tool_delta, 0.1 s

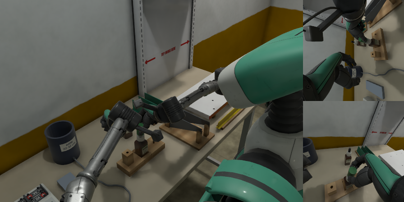R -57 617 743, -43 90 5, -10 -10 99, 23, tips 15 28 125, 24 66 125, 7 66 125, -10 41 61, -22 40 56. L -145 559 620, -49 87 7, -11 1 -99, 40, tips 15 -19 124, 24 -74 125, 7 -74 125, -10 -40 66, -21 -39 59. Base. Camera 767, -2 56 83, 100 3 0

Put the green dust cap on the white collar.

R498500505500499500485t500505499i500497500m500498499r500500500l500500500 L500500500500500500499t500500500i499501499m500500500r500500500l500500500 B500500500
